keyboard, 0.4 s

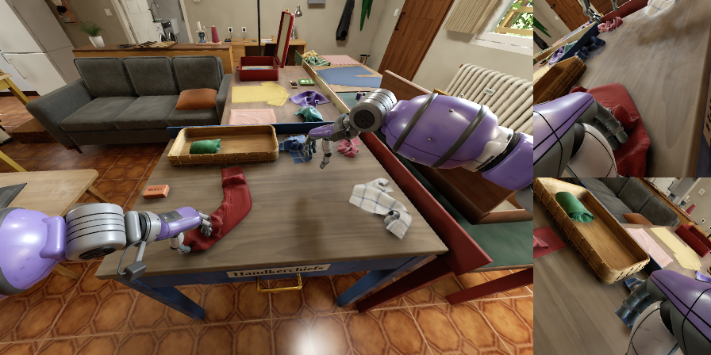R 154 359 444, 0 100 0, -50 0 87, 52, tips 15 13 124, 21 80 125, 4 81 125, -13 81 121. L -186 450 215, 2 100 2, -63 3 -78, 44, tips 15 -17 124, 21 -77 125, 4 -76 125, -13 -77 122. Base. Head -5 45. Camera 1267, 0 71 71, 100 0 0

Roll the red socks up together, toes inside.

L> f2 x9 thumb 0 -5 0 index 0 4 0 middle 0 5 0 ring 0 5 0
